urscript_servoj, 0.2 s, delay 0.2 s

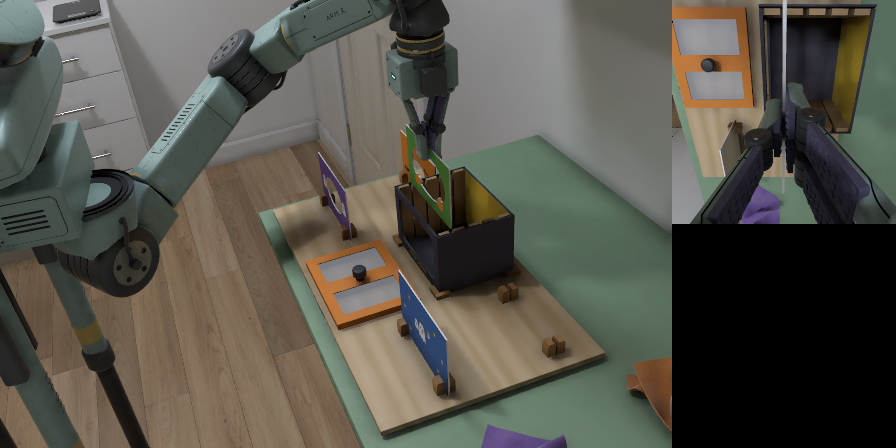R joints -43 116 66 82 -114 -115 33, 711 -28 222, 0 0 -100, 99 13 0, 1. Torso joints 612. Camera 479 -908 724, 8 82 -56, 98 -18 -12
servoj([-0.7577, 2.0162, 1.1542, 1.4370, -1.9950, -2.0051, 0.5679])
rq_move(253)
set_torso([0.612])

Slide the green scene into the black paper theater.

servoj([-0.7860, 1.9498, 1.1747, 1.5395, -1.9621, -1.9513, 0.5305])
rq_move(255)
